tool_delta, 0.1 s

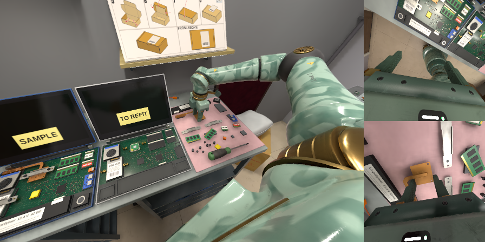R 80 443 463, 0 100 0, 36 0 -93, 44. L -415 205 9, 0 100 0, 81 0 59, 110. Base. Head -36 46. Camera 477, 0 72 69, 100 0 0

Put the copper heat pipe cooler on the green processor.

R499511478500500500488 L500500500 B500500500 E501500
